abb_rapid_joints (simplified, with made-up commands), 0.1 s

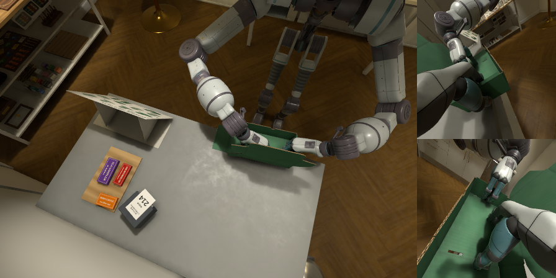R joints 81 43 -66 100 89 -63 -40, 675 -72 871, 1 2 -100, 7 100 2, 111, tips 22 -7 153, 29 124 155, 6 125 154. L joints 56 38 -32 108 79 -80 -41, 626 106 881, 1 -9 -100, -11 99 -9, 8, tips 24 -50 152, 31 -77 153, 6 -78 152. Torso joints 465. Base. Camera 1076 -119 1893, -34 -18 -93, -36 93 -5
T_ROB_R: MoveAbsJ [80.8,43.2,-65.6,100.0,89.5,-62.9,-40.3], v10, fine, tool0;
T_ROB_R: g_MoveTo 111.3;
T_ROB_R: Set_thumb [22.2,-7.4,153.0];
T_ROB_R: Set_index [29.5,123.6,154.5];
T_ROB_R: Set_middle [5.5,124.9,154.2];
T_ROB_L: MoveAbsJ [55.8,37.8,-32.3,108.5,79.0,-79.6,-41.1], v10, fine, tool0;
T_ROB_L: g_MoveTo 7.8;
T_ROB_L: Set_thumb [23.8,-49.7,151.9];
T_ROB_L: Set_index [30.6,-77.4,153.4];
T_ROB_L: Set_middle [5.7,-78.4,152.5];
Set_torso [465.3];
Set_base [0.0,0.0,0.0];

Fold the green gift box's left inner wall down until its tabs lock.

T_ROB_R: MoveAbsJ [80.4,43.1,-65.7,99.7,89.6,-62.7,-40.5], v40, fine, tool0;
T_ROB_R: g_MoveTo 95.3;
T_ROB_R: Set_thumb [25.2,3.4,154.9];
T_ROB_R: Set_index [29.4,123.6,154.5];
T_ROB_R: Set_middle [6.5,120.7,155.1];
T_ROB_L: MoveAbsJ [57.2,37.4,-32.2,108.2,79.5,-80.5,-40.4], v60, fine, tool0;
T_ROB_L: g_MoveTo 7.6;
T_ROB_L: Set_thumb [22.8,-50.4,151.4];
T_ROB_L: Set_index [30.5,-78.4,153.4];
T_ROB_L: Set_middle [5.8,-78.8,152.3];
Set_base [0.0,0.1,0.0];
